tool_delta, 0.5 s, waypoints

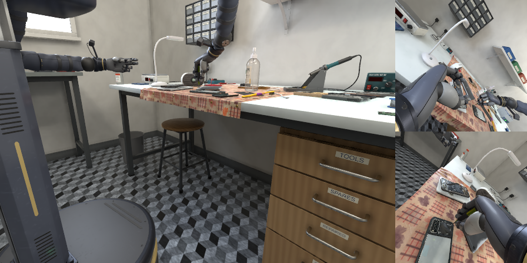R 8 40 999, -11 98 15, -59 -18 78, 3, tips 14 38 124, 24 56 125, 6 55 123, -10 42 56, -22 42 51. L -338 -49 1103, 95 0 -33, -33 0 -95, 35, tips 15 -22 124, 24 -72 125, 6 -72 125, -10 -40 66, -22 -39 59. Base. Camera 856, 0 29 96, 100 0 0

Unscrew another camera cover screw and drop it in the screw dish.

R499498510501504483497t502517494i498490496m500495498r500499500l500500500 L499498500500500500499t500500500i500500500m500500500r500500500l500500499 B500500500
